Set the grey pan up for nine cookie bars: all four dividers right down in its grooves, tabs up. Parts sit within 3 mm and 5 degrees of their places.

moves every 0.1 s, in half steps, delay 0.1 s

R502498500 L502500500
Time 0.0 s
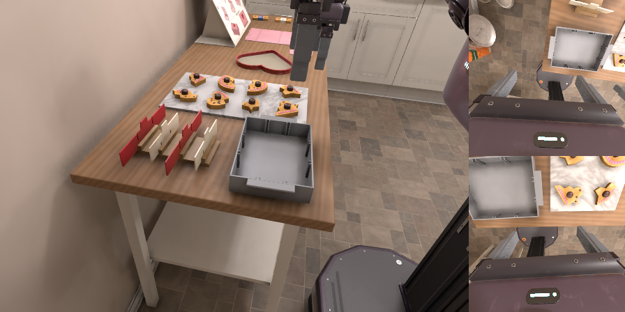C539 R551569433500600500514500599110e600494489 L523543360500600500514500599110e581476311

B501499503
B502495512
L502498498 B505490525
B507485537
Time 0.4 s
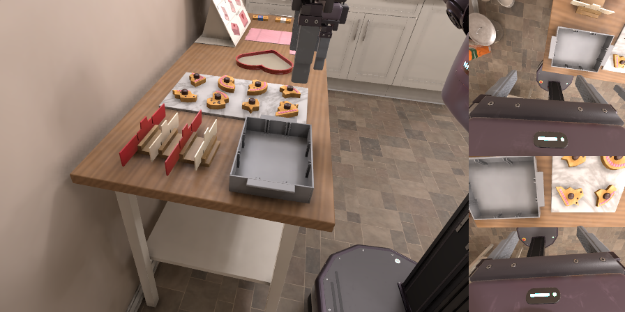C539 R549569431500600500510500600110e595494489 L523543357500600500510500599110e583476311

B509481547
B511478556
B514476563
B515473569
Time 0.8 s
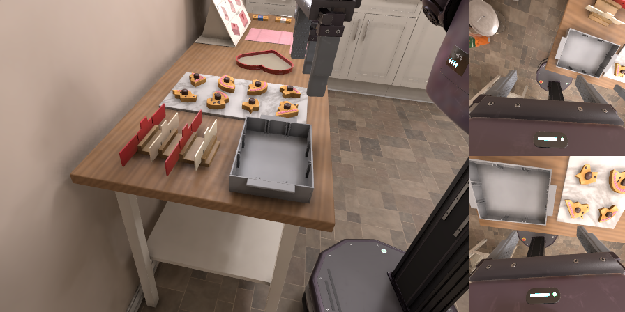C539 R538569424500600500493500600110e574494488 L525543347500600500493500600110e592476311

R502500498 B515472573
B516472575
B516472574
B515473571
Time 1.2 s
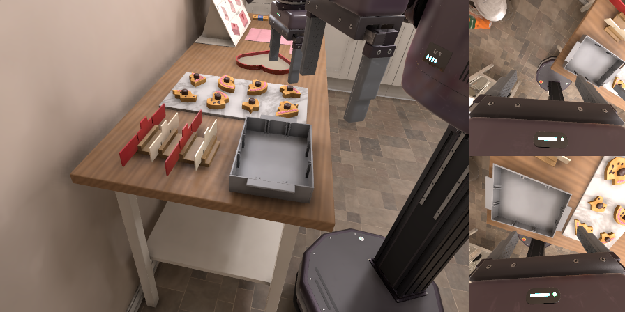C539 R525569411500600500470500596110e546494481 L530543332500600500471500596110e604476313

B514474567
B512477560
B510480552
B508484542
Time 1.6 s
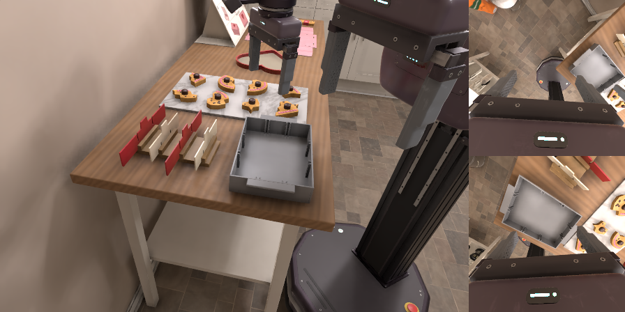C539 R517569398500600500453500588110e524494471 L537543322500600500453500588110e613476316

B506488531
B504492519
B502497508
hold
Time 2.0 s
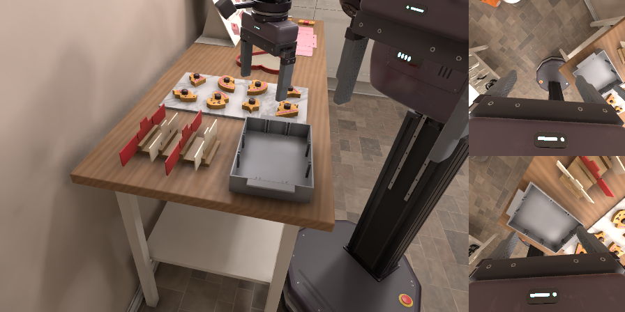C539 R515569393500600500447500585110e517494466 L540543319500600500447500585110e616476318

hold
hold
hold
hold
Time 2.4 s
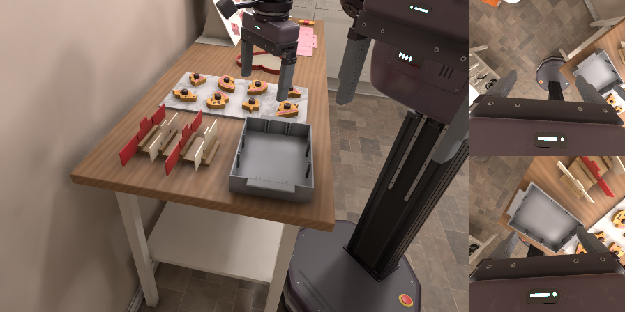C539 R515569392500600500447500585110e517494466 L540543318500600500447500585110e616476318

R487510507500492500460e502496502
R471522513500484500460e506492505
R455534518500476500460e509490507
R444540521500470500460e503498506
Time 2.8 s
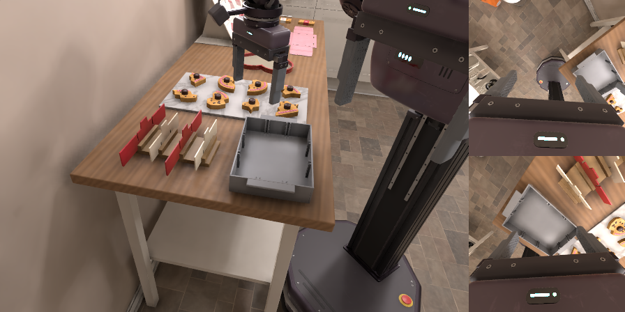C539 R509574395500600500438500578093e519493468 L540543318500600500447500585110e616476318

R438544523500468500460e494510505
R438544523500468502460e490516501
R438544523498468502460e484524501
R440544523498468500460e482528500
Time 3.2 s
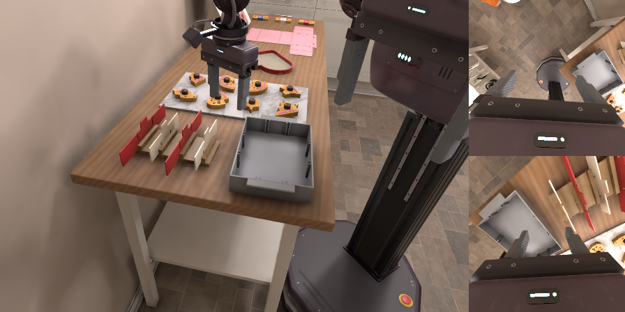C539 R494584400500600500420500560053e517496469 L540543318500600500447500585110e616476318

R440546525500466500469
R438544523500466502500
R438544521500468502500e481530490
R442542521500470502500e481534492
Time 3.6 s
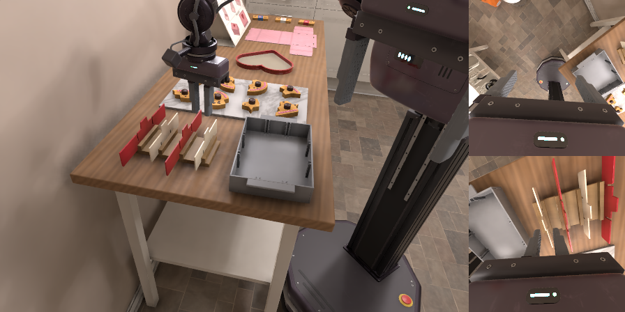C539 R480595405501600500408501538022e513502468 L540543318500600500447500585110e616476318

R455534518500476502500e485530491
R471522513500482502500e489522491
R487508507
R498500502500498500500
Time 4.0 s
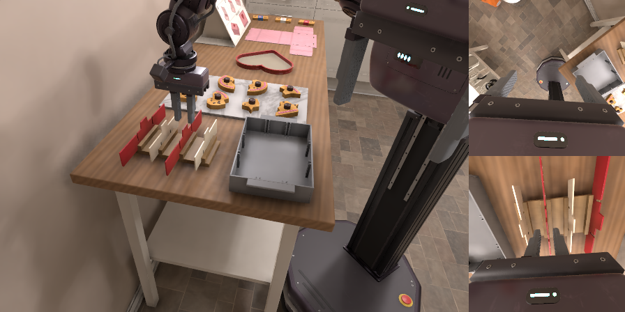C539 R472601408500600500403500525022e511507468 L540543318500600500447500585110e616476318

hold
hold
hold
hold
R506498499
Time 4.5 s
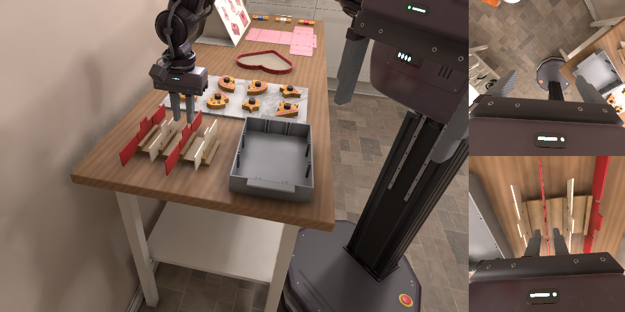C539 R472601408500600500403500525022e511507468 L540543318500600500447500585110e616476318

R508496499
hold
hold
hold
R500512500
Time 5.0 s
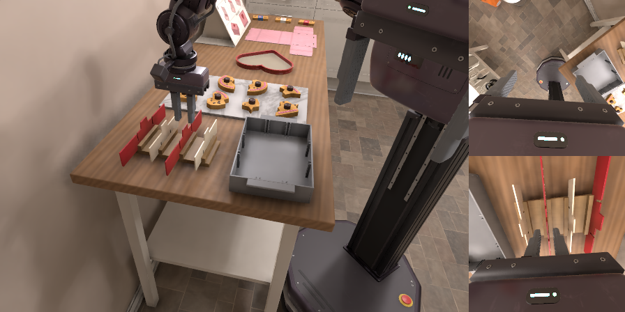C539 R473600408500600500403500525022e511507468 L540543318500600500447500585110e616476318

R500526500500500502500
R502536500e488532497
R502542500
R502538502
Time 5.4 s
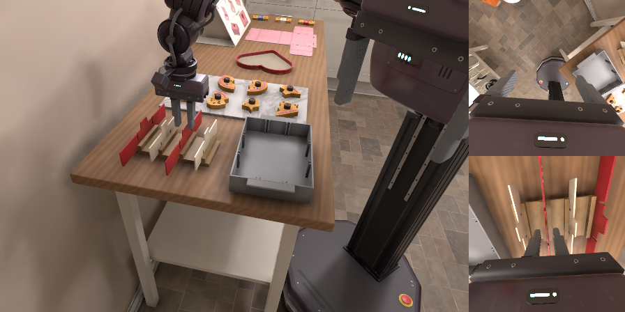C539 R472607408500600500403500525022e509512468 L540543318500600500447500585110e616476318

R502524500
R502512500e494516497
hold
hold
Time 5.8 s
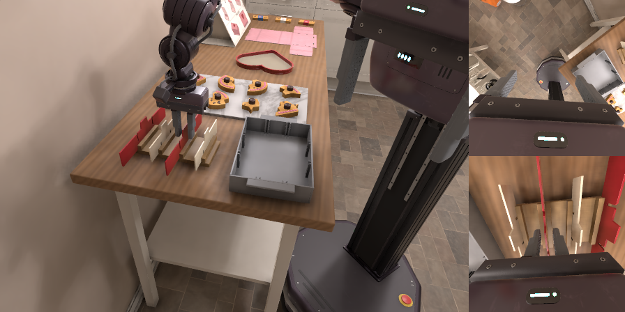C539 R472612408500600500403500525022e508515468 L540543318500600500447500585110e616476318

hold
R504498500500500500478
hold
hold
R502498500
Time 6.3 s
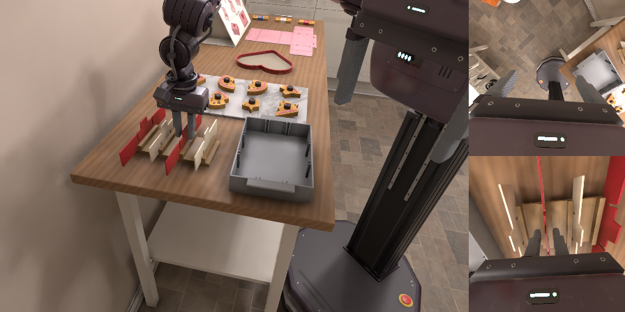C539 R472612408500600500403500525014e508515468 L540543318500600500447500585110e616476318

hold
hold
R502484500
R502462500
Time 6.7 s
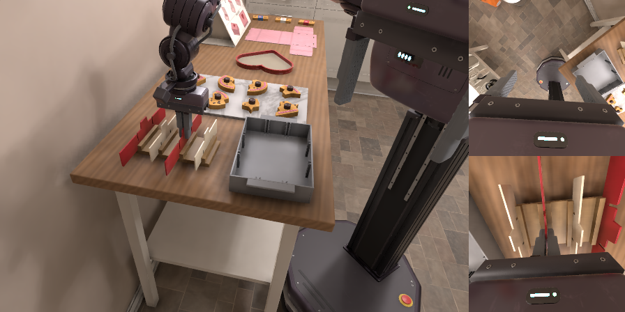C539 R472612408500600500403500525003e508514468 L540543318500600500447500585110e616476318

R508436499
R520416498
R543422492
R573448488500498500500e513474511
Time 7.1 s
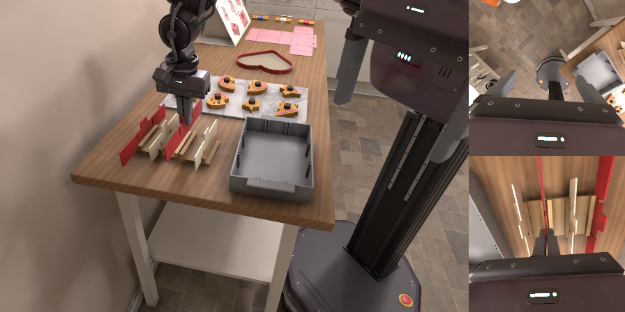C539 R475597407499600500403499525003e511509471 L540543319500600500447500585110e616476318

R593474484500496500500
R599494483500496498500
R601504483500496498500e506486495
R603508483500496498500e507478487
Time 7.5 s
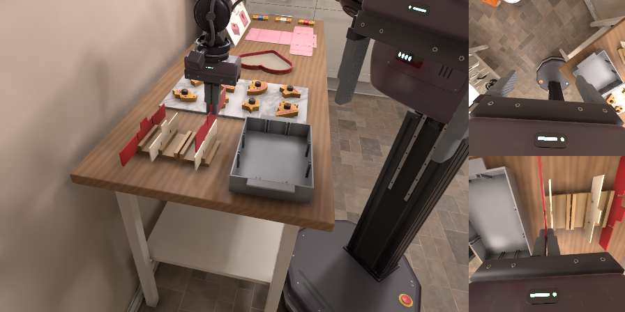C539 R495593404499600500403499523003e513505474 L540543318500600500447500585110e616476318

R603508483500496498500e503486484
R603508483500496500500
R601508483500496500500
R601508481500496498500
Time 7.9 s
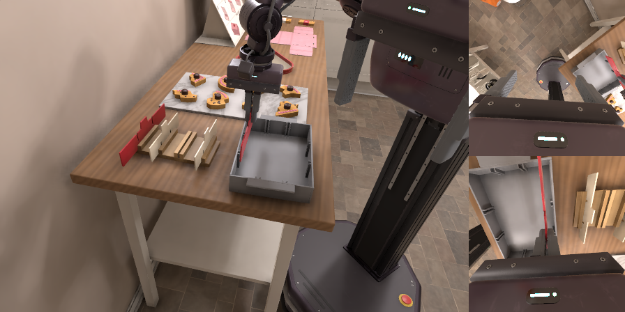C539 R517595400499600500402499520003e513503470 L540543318500600500447500585110e616476318

R587506484
R567504488500498498500
R542502494
hold
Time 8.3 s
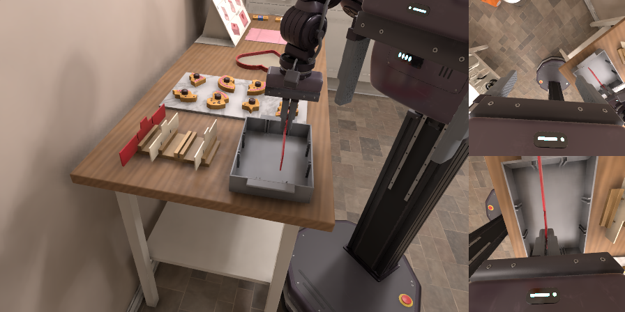C539 R534596397500600500402500518003e512502463 L540543318500600500447500585110e616476318

hold
hold
R502498500
R502500500e503494494
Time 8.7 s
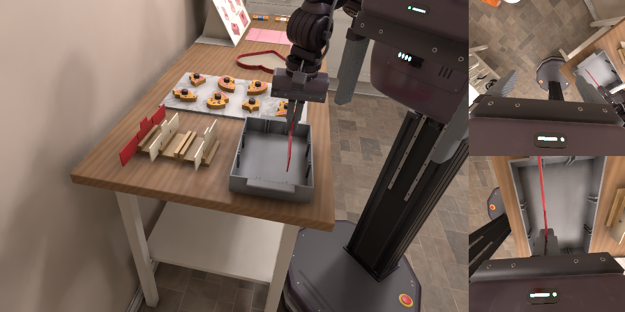C539 R535597397500600500402500518003e512502463 L540543318500600500447500585110e616476318

R502514500
R502528500500498502500
R500528500
R500522500
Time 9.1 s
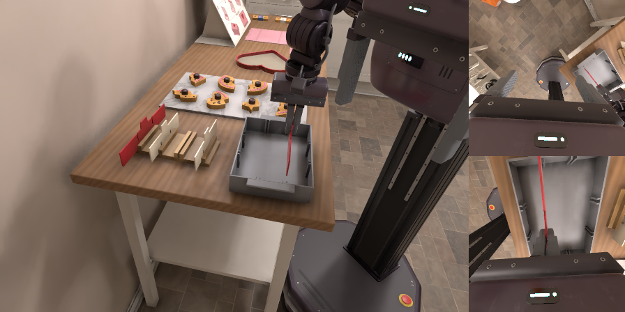C539 R535601397500600501401500517003e511504461 L540543318500600500447500585110e616476318

R502518502
R502516502
R502520502
R502526500
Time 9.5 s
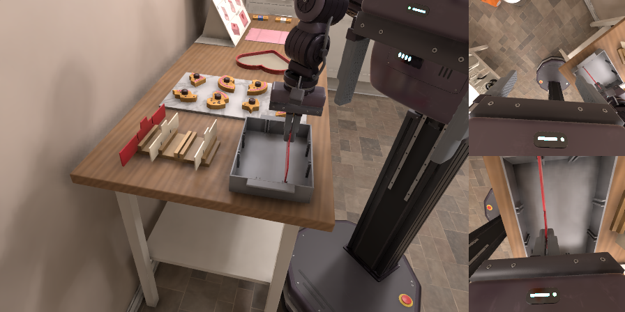C539 R535605397500600500401500517003e510506459 L540543318500600500447500585110e616476318

R502526500
R500526500
R502524500
R502518500
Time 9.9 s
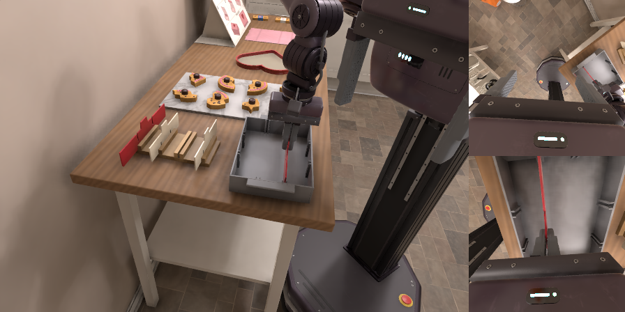C539 R534612397500600500401500517003e508510457 L540543318500600500447500585110e616476318

R502512500
R502508500e499500494
R502504500
hold
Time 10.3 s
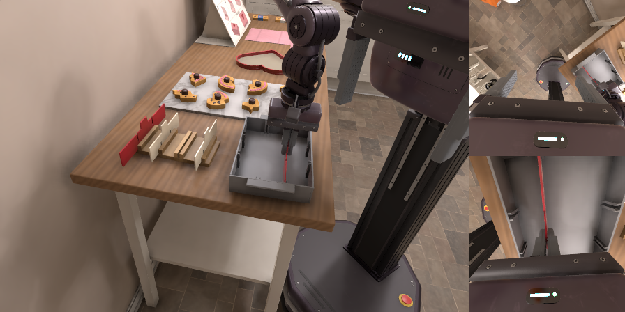C539 R535614397499600500401499517003e508510456 L540543318500600500447500585110e616476318

hold
R502504500500500500519
hold
hold
hold
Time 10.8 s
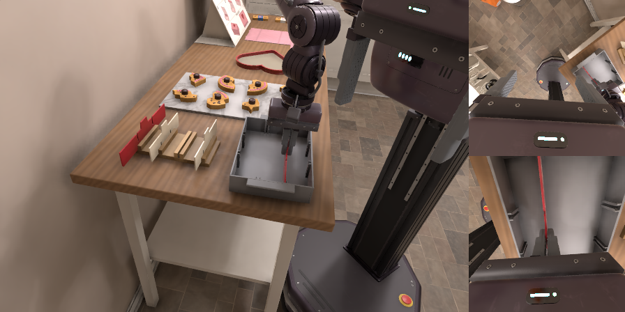C539 R535614397499600500401499517005e508510456 L540543318500600500447500585110e616476318

hold
R502500502
R502494502
R502474502
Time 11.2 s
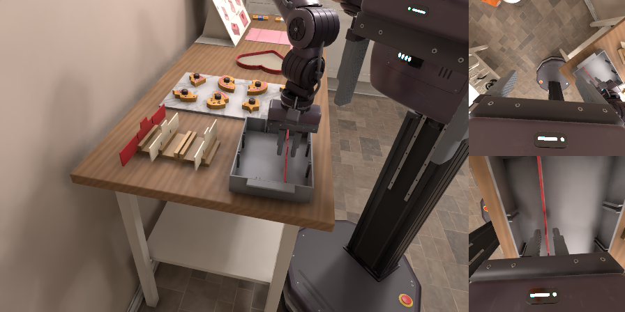C539 R534614397499600500401499517022e508510456 L540543318500600500447500585110e616476318

R498450502
R480432506500502500500
R459426510e518470549
R431446514e514482551
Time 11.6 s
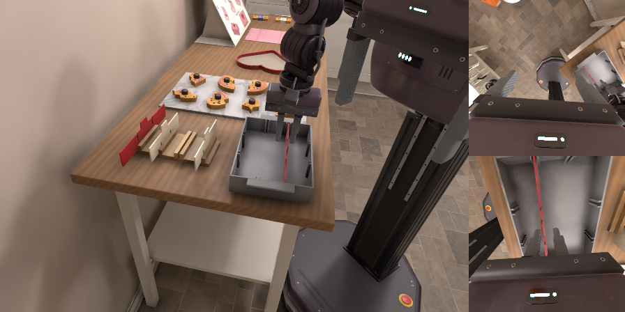C539 R530601398499600500402499518022e511504464 L540543318500600500447500585110e616476318

R411472518500502500500e508498543
R403492520e503506532
R401500521500502500500e502508520
R403502520500504500500
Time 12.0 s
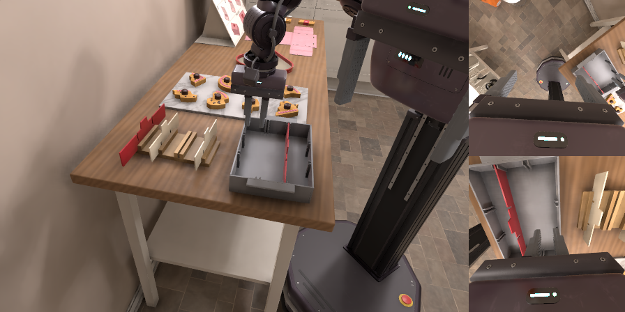C539 R508598402500600500402500519022e513505473 L540543318500600500447500585110e616476318

R403502520
R403504520500502502500
R403504520500502502500
R403502520500504502500e494500476
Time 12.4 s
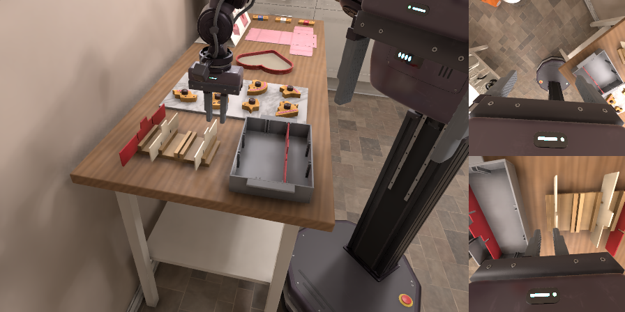C539 R486599407501600500402501521022e512507473 L540543318500600500447500585110e616476318

R403502520
R401500519500502502500
R403502518
R403502518500502502500
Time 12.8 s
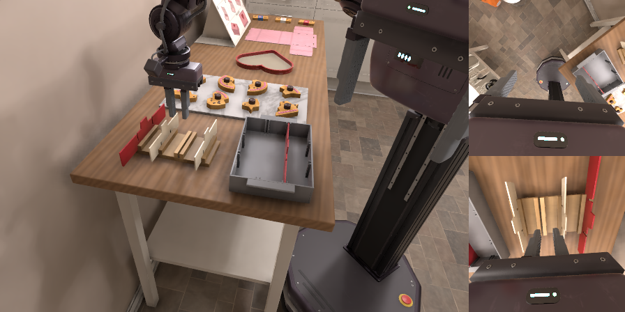C539 R464599411501600500403501523022e510508466 L540543318500600500447500585110e616476318

R407502518500504502500
R429500514
R453500510
R478498504
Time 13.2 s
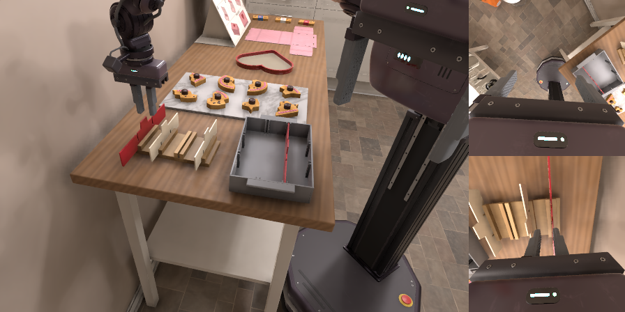C539 R447600415501600500403501524022e508511456 L540543318500600500447500585110e616476318

hold
hold
hold
R502512500
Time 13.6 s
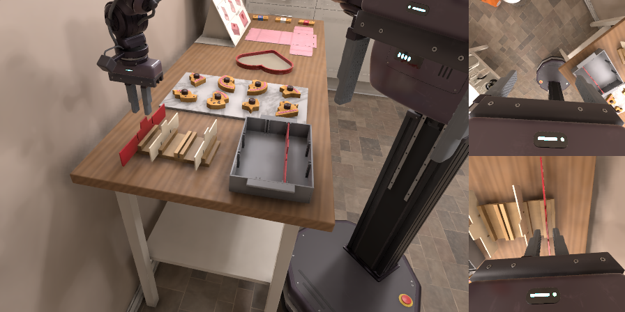C539 R446600415500600500403500524022e508512456 L540543319500600500447500585110e616476318

R502528500502502500500
R504540502
R504544500e492536497
R504536502e490540495
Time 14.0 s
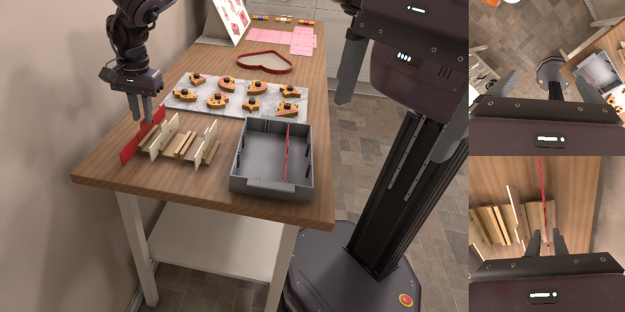C539 R446608415500600501403500525022e506517455 L540543318500600500447500585110e616476318

R504526502
hold
R504502500
hold
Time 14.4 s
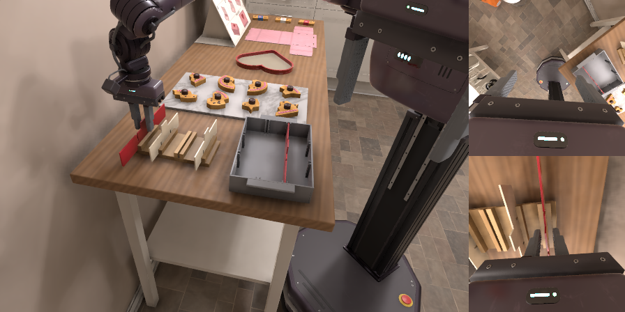C539 R446612415500600501403500525022e505520455 L540543318500600500447500585110e616476318

hold
R504498500500500500478
hold
hold
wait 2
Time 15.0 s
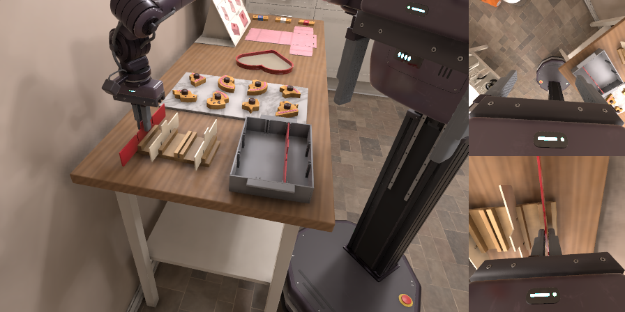C539 R446612415500600501403500525003e505520455 L540543318500600500447500585110e616476318

hold
R502492502
R502472502
R506448499
R516424497
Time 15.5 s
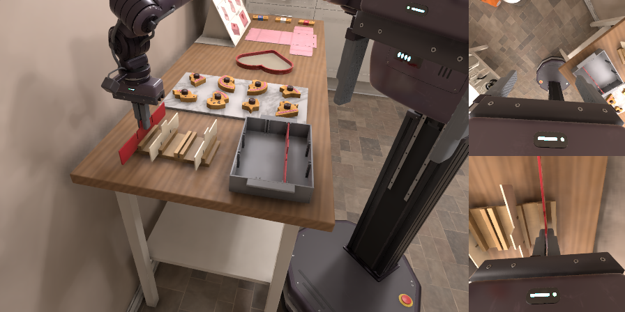C539 R446608415501600501403500525003e506517456 L540543318500600500447500585110e616476318

R534414493
R563432489
R587462484500498500500
R599486481500496500500e512486543
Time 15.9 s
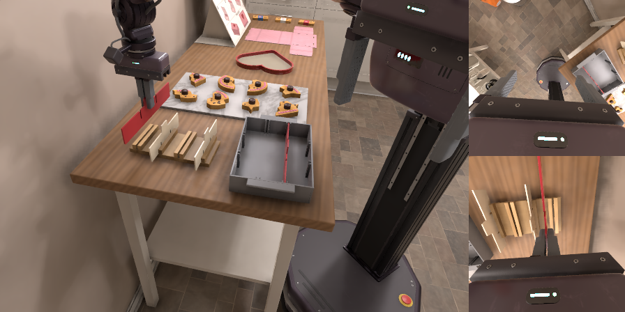C539 R455593413500600500403500525003e509510465 L540543318500600500447500585110e616476318

R601498481500496500500e513484533
R603504479500496498500e512484523
R605508479e508492517
R605508479500498498500e503500512
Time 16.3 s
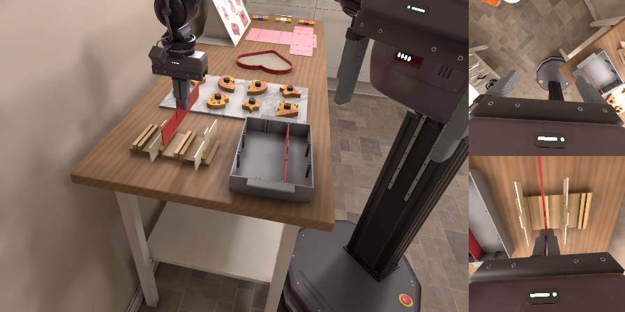C539 R477593408499600500402499522003e512507473 L540543319500600500447500585110e616476318

R603506481500496498500e503500506
R605506481500496498500
R603506479500496500500
R603506479
